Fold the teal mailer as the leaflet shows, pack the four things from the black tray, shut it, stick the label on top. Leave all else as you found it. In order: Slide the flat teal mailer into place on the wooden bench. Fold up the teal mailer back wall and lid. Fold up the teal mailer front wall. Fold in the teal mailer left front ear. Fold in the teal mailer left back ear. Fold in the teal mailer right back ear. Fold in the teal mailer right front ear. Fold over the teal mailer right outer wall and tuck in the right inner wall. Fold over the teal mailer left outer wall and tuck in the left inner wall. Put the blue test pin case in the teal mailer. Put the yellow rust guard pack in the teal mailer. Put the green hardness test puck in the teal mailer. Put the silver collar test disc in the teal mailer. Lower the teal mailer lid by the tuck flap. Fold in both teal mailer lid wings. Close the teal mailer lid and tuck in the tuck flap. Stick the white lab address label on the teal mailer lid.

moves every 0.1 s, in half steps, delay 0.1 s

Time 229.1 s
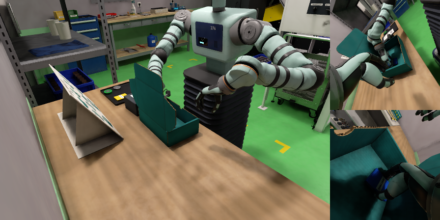C531 R497636432489599492557500418045t513510605i517567605m503568605e489583525 L536599413492600505585509448030t512482604i518440605m503440605e624575421

hold
hold
R501496506
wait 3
Rt500510499i500493500m500496500
Rt501500500i500499500m500499500
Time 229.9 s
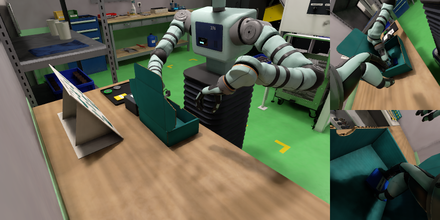C531 R497636432489599492557500418045t513510605i517567605m503568605e488583526 L536599413492600505585509448030t512482604i518440605m503440605e624575421

Rt500499500i500501500m500501500
Rt500499500i500502500m500502500
Rt500499500i500502500m500503500
Rt500498500i500503500m500503500
Rt500492500i500508500m500508500
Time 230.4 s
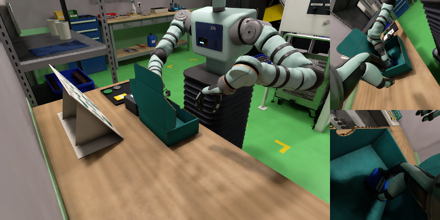C531 R497636432489599492557500418050t513507605i517570605m503570605e488583526 L536599413492600505585509448030t512482604i518440605m503440605e624575421

Rt500488500i500513500m500512500
Rt500486499i500515499m500515500
Ri500510499
hold
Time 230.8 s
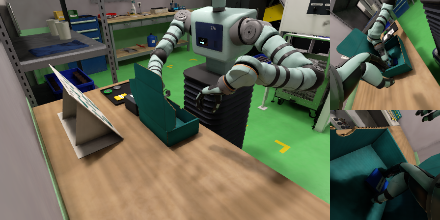C531 R497636432489599492557500418074t513496605i518583606m503582606e488583526 L536599413492600505585509448030t512482604i518440605m503440605e624575421

hold
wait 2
R500492502
R500486502
R505460508
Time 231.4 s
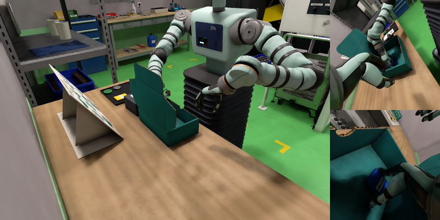C531 R497636432489599492557500418081t513491604i518587605m503588605e488583526 L536599413492600505585509448030t512482604i518440605m503440605e624575421

R508420517
R507402531
R501406550
R483432572
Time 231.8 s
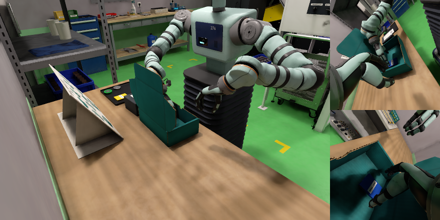C531 R498621435488599492557500418081t513491604i518587605m503588605e481580529 L536599413492600505585509448030t512482604i518440605m503440605e624575421

R458466592
R444488606
R440496610502498498500
R438500612
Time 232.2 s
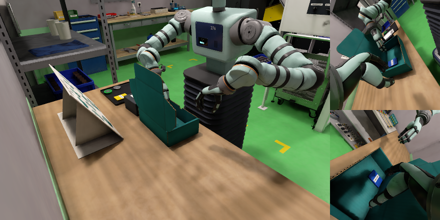C531 R490612454488599491557499418081t513491604i518587605m503588605e467581547 L536599413492600505585509448030t512482604i518440605m503440605e624575421

R438500612
R434500609502498500500
R427500603
R419502596
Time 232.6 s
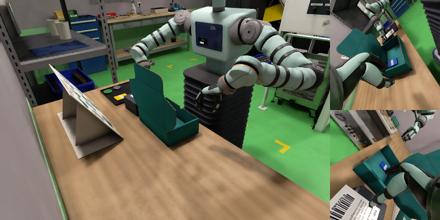C531 R476612478488599491558499418081t513491604i518587605m503588605e459581571 L536599413492600505585509448030t512482604i518440605m503440605e624575421

R410504587502498498500
R403506583
R399506580502498500500
R403510575
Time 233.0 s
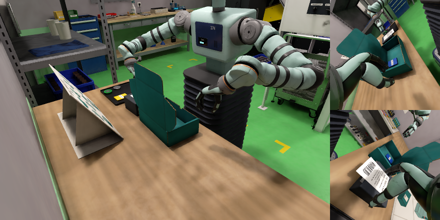C531 R457614497489599491559499419081t513491604i518587605m503588605e457578590 L536599413492600505585509448030t512482604i518440605m503440605e624575421

R412520570500498500500
R422534566
R429548557
R450544541502500502500
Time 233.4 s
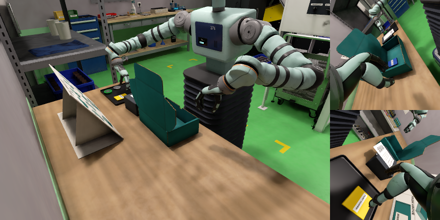C531 R437619513490599491560499420081t513491604i518587605m503588605e458577598 L536599413492600505585509448030t512482604i518440605m503440605e624575421

R480520520
R498502504
hold
hold
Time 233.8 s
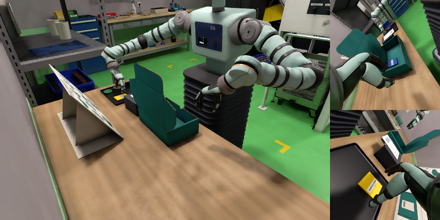C531 R430625518489599491560499420081t513491604i518587605m503588605e459579599 L536599413492600505585509448030t512482604i518440605m503440605e624575421

hold
hold
R500498500
hold
R502498500
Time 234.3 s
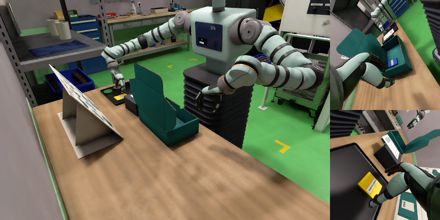C531 R430625518489599492560500420081t513491604i518587605m503588605e459579598 L536599413492600505585509448030t512482604i518440605m503440605e624575421

hold
hold
R502510500t500506501i500495501m500498500
R502524500t500508501i500493501m500496500
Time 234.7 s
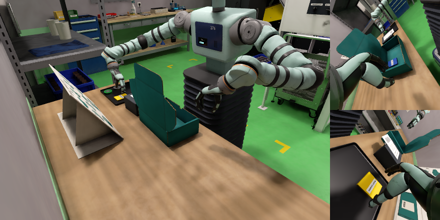C531 R430625518489599492560500420081t513491604i518587605m503588605e459579598 L536599413492600505585509448030t512482604i518440605m503440605e624575421

R502530500m500496500
R502530500498498502500t500504500i500496500m500495500
R504530500t500504500i500497500m500495500
R504526500t500504500i500497500m500495500
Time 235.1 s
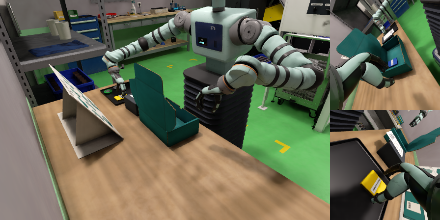C531 R430632517489599491561500420070t513499605i517580606m503583605e460582597 L536599413492600505585509448030t512482604i518440605m503440605e624575421

R502514500t500504500i500497500m500495500
Rt500504500i500497500m500495500
Rt500504500i500497500m500495500
Rt500504500i500497500m500495500
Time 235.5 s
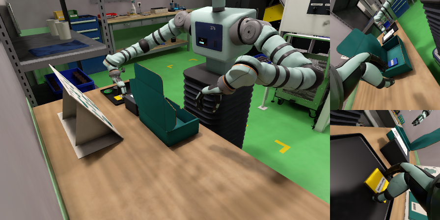C531 R430636517489599491561500421060t513504605i517576606m503577605e461584596 L536599413492600505585509448030t512482604i518440605m503440605e624575421

Rt500504500i500497500m500495500
Rt500504500i500497500m500495500
Rt500499500i500497500m500499500
Ri500497500
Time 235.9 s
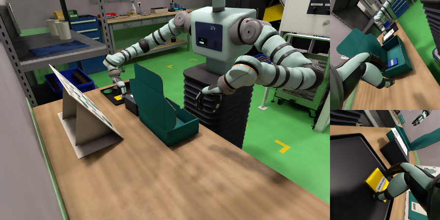C531 R430636517488599491561500421053t513507605i517573606m503572606e461584596 L536599413492600505585509448030t512482604i518440605m503440605e624575421

Rt500502500i501500500m500499500
Rt500512499i500496499m500496499
Rt501519498i500492499m500494499
Rt501520498i499489500m500493499
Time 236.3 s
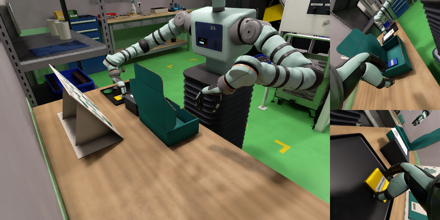C531 R430636517488599491561500421051t513508605i518571605m503571605e461584596 L536599413492600505585509448030t512482604i518440605m503440605e624575421

R504490500t501520497i500487499m500490498
R513452493
R527414483
R549408465t501516496i500489498m500491499
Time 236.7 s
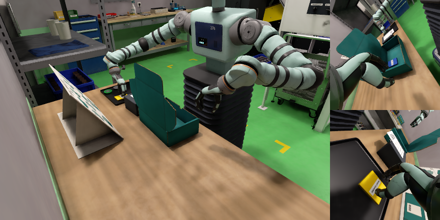C531 R432629515488599491561500420028t514522603i518562605m503564604e460582597 L536599413492600505585509448030t512482604i518440605m503440605e624575421

R572420449500502498500t500511498i500491499m500492500
R568450452t499494503i500500501m500499502
R536480475t499493504i500500502m500498502
R510494495t499495503i500499501m500497501
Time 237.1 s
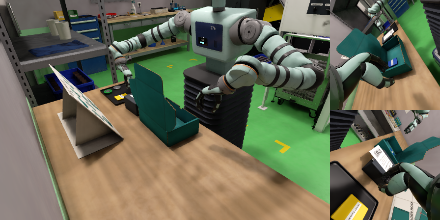C531 R445615506488599491560500420015t513529603i518555604m503558605e457576596 L536599413492600505585509448030t512482604i518440605m503440605e624575421

Rt499501501
R500498504500500500500t500505500i500495500m500495500
Rt500505500m500495500
Rt500505500i500496500m500495500
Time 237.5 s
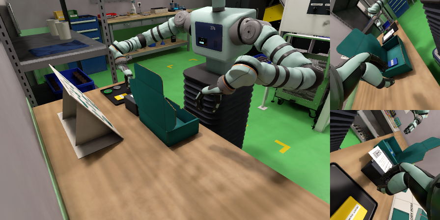C531 R445615506488599491560500420012t513528605i518552605m503553605e457576595 L536599413492600505585509448030t512482604i518440605m503440605e624575421

Rt500504500i500495500m500495500
Rt500505500i500495500m500495500
Rt500505500i500495500m500495500
R500498504t500497500i500502500m500503500
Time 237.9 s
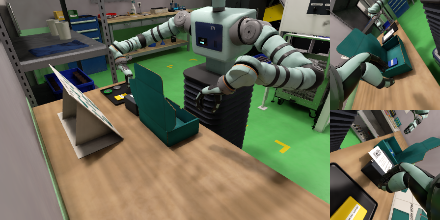C531 R445615506488599491560500420001t513533605i518547605m503547605e457576595 L536599413492600505585509448030t512482604i518440605m503440605e624575421

R491502511t500489500i500510500m500510500
R480508518t500483500i500516500m500515500
R474510523500502500500t500481500i500518500m500516500
R474510525t500481500i500518500m500518500
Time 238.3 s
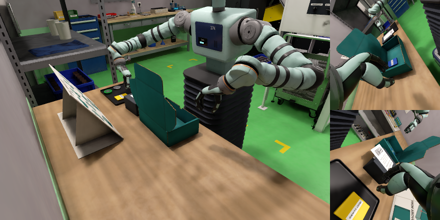C531 R442617508489599491560500420022t513522605i518557606m503557605e457576596 L536599413492600505585509448030t512482604i518440605m503440605e624575421

R476510524t500481500i500518500m500517500
R476510522t500484500i500515500m500515500
R476510522500502500500
R476512522
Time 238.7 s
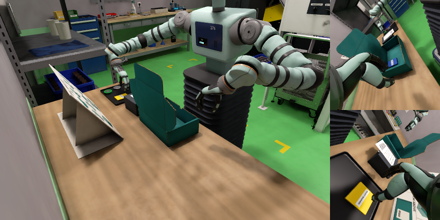C531 R436620513489599491559500419065t513501605i518579606m503577606e458577598 L536599413492600505585509448030t512482604i518440605m503440605e624575421

R476512522
R480512520
R487516513
R495520507
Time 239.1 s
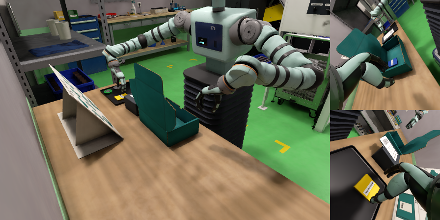C531 R431623517489599491559500419070t513498605i518580606m503580605e459578599 L536599413492600505585509448030t512482604i518440605m503440605e624575421

R498522504
R502522502
R502524502
R502524502
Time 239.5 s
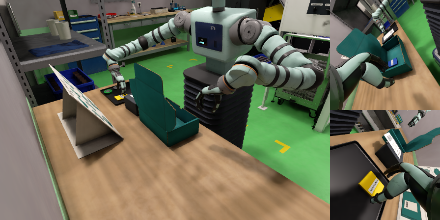C531 R431629518489599492559500419070t513498605i518580606m503580605e460580599 L536599413492600505585509448030t512482604i518440605m503440605e624575421

R502520502
R502520502
R500520502
R500516502
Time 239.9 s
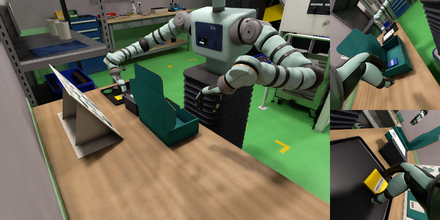C531 R431634518489599492559500419070t513498605i518580606m503580605e461583598 L536599413492600505585509448030t512482604i518440605m503440605e624575421

R502508502
hold
R502498500
hold
Rt500501500i500498500m500498500
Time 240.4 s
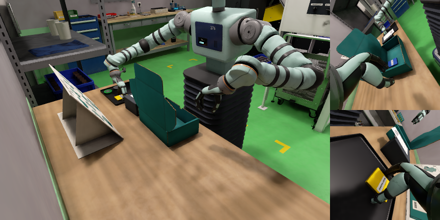C531 R431636518489599492559500419070t513498605i518580606m503580605e462584597 L536599413492600505585509448030t512482604i518440605m503440605e624575421

Rt500503500i500496500m500495500
hold
Rt500503500i500496500m500495500
Rt500502500i500496500m500495500
Rt500502500m500495500
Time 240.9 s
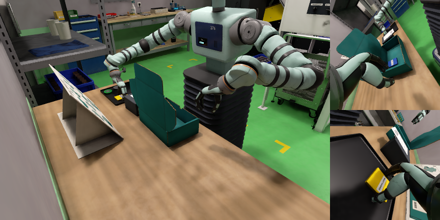C531 R431636518489599492559500419062t513501605i518576606m503575605e462584597 L536599413492600505585509448030t512482604i518440605m503440605e624575421

Rt500502500i500496500m500495500
Ri500496500m500495500
Rt500502500i500496500m500495500
Rt500499500i500496500m500499500
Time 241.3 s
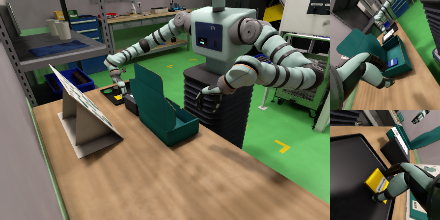C531 R431636518489599492559500419055t513503605i518572606m503569606e462584597 L536599413492600505585509448030t512482604i518440605m503440605e624575421

Rt499498500i500496500
Ri500495500
Rt500498500i500495500
Rt500498500i500495500
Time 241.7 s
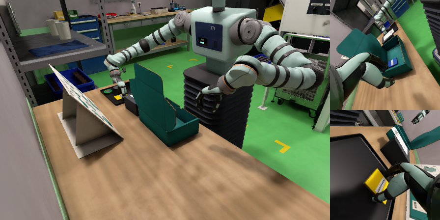C531 R431636518489599492559500419055t513501605i518568606m503568606e462584597 L536599413492600505585509448030t512482604i518440605m503440605e624575421

Rt500498500i500495500
Rt500506500i500496499m500497499
Rt501517500i500491498m500494498
Rt501524499i500488497m500492498
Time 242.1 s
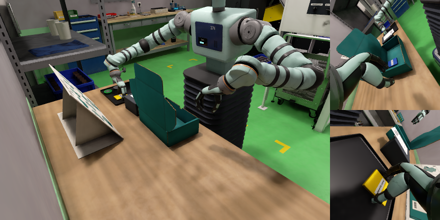C531 R431636518489599492559500419054t513499605i518564606m503568605e462584597 L536599413492600505585509448030t512482604i518440605m503440605e624575421

Ri500486497
Rt501522499i500484497m500493499
Rt501521499
hold
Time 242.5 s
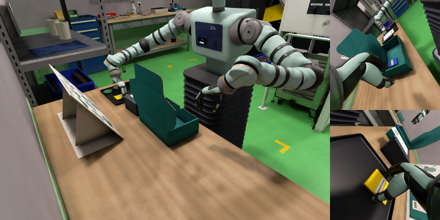C531 R431636518489599492558500419050t513503605i518565605m503565605e462584597 L536599413492600505585509448030t512482604i518440605m503440605e624575421

hold
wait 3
R512452495
R525408484
R547402465
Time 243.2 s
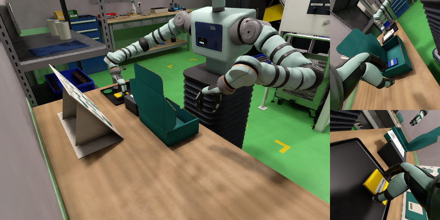C531 R432629516488599492558500419050t513502605i518564605m503565605e461583598 L536599413492600505585509448030t512482604i518440605m503440605e624575421

R571416447500502500500
R588444434
R598470427
R603482422
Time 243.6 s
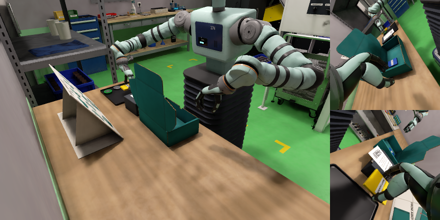C531 R449615504488599492557501418050t513502605i518564605m503565605e457576596 L536599413492600505585509448030t512482604i518440605m503440605e624575421

R605488420
R598490414
R590492409
R579494398498502498500
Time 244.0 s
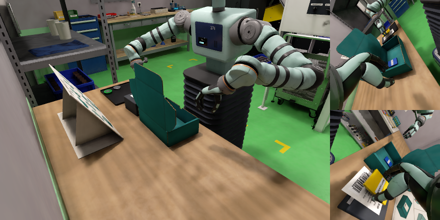C531 R471613485488599492558501418050t513502605i518564605m503565605e457578580 L536599413492600505585509448030t512482604i518440605m503440605e624575421

R568496391
R556504394e538510388
R545518403
R525544425
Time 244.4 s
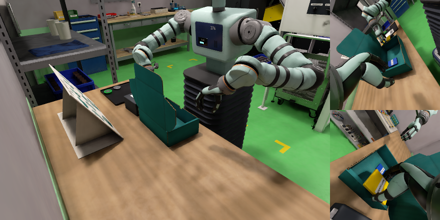C531 R485614461489599493557500418050t513502605i518564605m503565605e462580556 L536599413492600505585509448030t512482604i518440605m503440605e624575421

R504568451
R493576472
R491570485
R493556495t502522499i499485497
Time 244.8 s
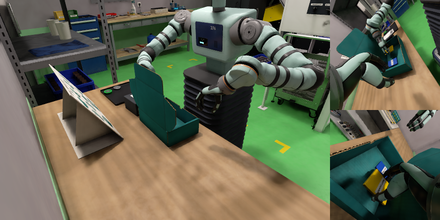C531 R486629450489599492557500418050t513502605i518564605m503565605e471585545 L536599413492600505585509448030t512482604i518440605m503440605e624575421

R498540500
R498518502
R500504504
R500498504
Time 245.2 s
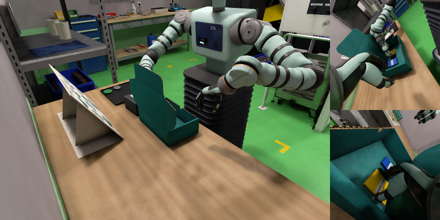C531 R486636449489599492557500418050t513502605i518564605m503565605e475589544 L536599413492600505585509448030t512482604i518440605m503440605e624575421

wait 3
R500496504
hold
hold
Rt501517500i499489498m501495499
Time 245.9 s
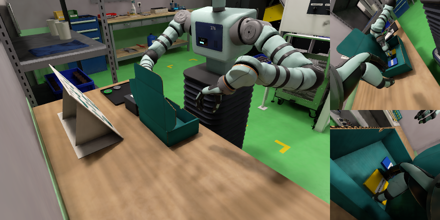C531 R486636450489599492557500418050t513502605i518564605m503565605e475589544 L536599413492600505585509448030t512482604i518440605m503440605e624575421

Rt500506501i500496500m500498500
Rt500499500i500501500m500501500
Rt500499500i500501500
Rt500499500i500502500m500502500
R500496504t500498500i500502500m500503500
Rt500495500i500507500m500507500
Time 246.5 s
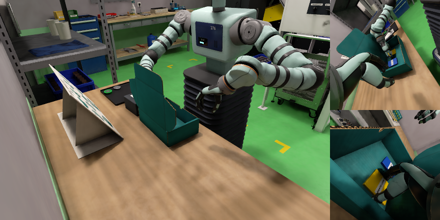C531 R486636450489599492557500418054t513500605i518566605m503566605e475589544 L536599413492600505585509448030t512482604i518440605m503440605e624575421

Rt500491498i500517500m500517500
Ri500514500m500516500
Rt500495499i500511500
R500496502t500498500
